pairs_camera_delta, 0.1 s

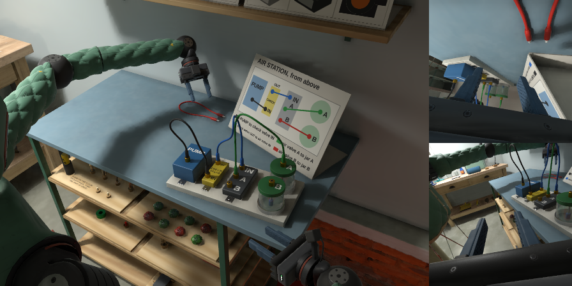R 111 222 965, -66 -32 68, 74 -44 51, 45. L -52 -182 1610, 30 95 -12, 93 -26 27, 58. Base. Camera 941, -5 -80 -60

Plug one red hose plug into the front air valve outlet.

R: position x=+0 y=+0 z=+0 | L: position x=+30 y=+0 z=+9 rotation rx=-4.0 ry=-6.2 rz=-7.2 grip=+3 | base forward=+0 left=+0 turn_left=+0.0
